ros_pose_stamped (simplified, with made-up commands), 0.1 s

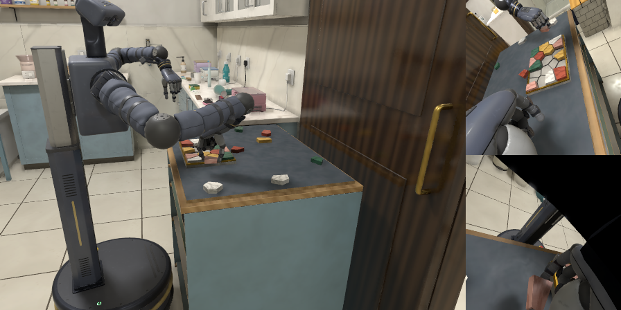R 354 -380 915, -1 1 -100, -79 61 2, 26, tips 15 17 124, 15 74 125, 6 44 66, -9 40 58, -21 40 53. L 360 165 1024, 0 0 -100, -22 97 0, 40, tips 15 -9 125, 15 -85 126, 7 -44 74, -10 -41 66, -21 -39 60. Base. Camera -26 -1372 1334, 40 84 -36, 91 -42 1
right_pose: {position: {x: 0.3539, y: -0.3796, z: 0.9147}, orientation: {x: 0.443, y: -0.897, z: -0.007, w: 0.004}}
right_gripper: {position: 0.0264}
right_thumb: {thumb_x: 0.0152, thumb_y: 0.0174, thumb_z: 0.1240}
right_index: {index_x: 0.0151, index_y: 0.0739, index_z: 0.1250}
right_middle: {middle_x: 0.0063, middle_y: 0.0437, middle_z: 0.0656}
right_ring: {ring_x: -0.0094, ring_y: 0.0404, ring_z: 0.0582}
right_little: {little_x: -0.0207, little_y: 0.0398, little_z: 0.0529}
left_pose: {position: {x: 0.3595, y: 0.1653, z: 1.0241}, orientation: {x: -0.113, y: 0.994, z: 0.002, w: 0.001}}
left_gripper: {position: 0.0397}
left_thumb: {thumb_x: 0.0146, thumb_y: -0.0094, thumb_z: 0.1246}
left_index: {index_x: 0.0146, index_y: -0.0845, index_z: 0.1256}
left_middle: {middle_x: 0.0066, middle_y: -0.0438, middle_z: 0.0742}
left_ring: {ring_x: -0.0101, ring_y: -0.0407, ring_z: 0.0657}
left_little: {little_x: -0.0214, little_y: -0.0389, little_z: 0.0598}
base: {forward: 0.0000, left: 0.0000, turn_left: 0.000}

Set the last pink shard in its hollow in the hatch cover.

right_pose: {position: {x: 0.3763, y: -0.3340, z: 0.9226}, orientation: {x: 0.380, y: -0.925, z: -0.008, w: 0.004}}
right_gripper: {position: 0.0116}
right_thumb: {thumb_x: 0.0161, thumb_y: 0.0298, thumb_z: 0.1222}
right_index: {index_x: 0.0162, index_y: 0.0629, index_z: 0.1230}
right_middle: {middle_x: 0.0063, middle_y: 0.0437, middle_z: 0.0632}
right_ring: {ring_x: -0.0096, ring_y: 0.0405, ring_z: 0.0578}
right_little: {little_x: -0.0205, little_y: 0.0402, little_z: 0.0518}
left_pose: {position: {x: 0.3600, y: 0.1653, z: 1.0242}, orientation: {x: -0.113, y: 0.994, z: 0.002, w: 0.001}}
left_gripper: {position: 0.0398}
left_thumb: {thumb_x: 0.0146, thumb_y: -0.0088, thumb_z: 0.1246}
left_index: {index_x: 0.0147, index_y: -0.0847, index_z: 0.1257}
left_middle: {middle_x: 0.0066, middle_y: -0.0438, middle_z: 0.0743}
left_ring: {ring_x: -0.0102, ring_y: -0.0408, ring_z: 0.0654}
left_little: {little_x: -0.0211, little_y: -0.0391, little_z: 0.0595}
